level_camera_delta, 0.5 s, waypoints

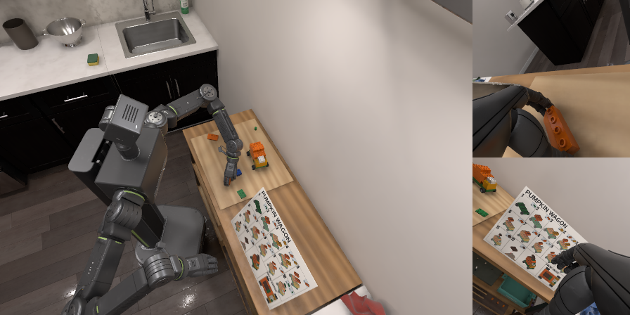R -104 916 169, 0 100 0, 94 0 33, 81, tips 13 -10 103, 18 89 104, 3 90 105, -11 90 102, -24 88 86. L -18 1223 672, 0 100 0, 21 0 98, 63, tips 13 -2 105, 20 -79 106, 5 -77 105, -8 -34 55, -18 -33 50. Base. Camera 2068, 2 83 55, 100 -2 0

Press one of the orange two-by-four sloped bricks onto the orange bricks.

R500500500t500500500 L500501501500500500501t500502500i500504500m500500500r500500500l500500500 B500500500
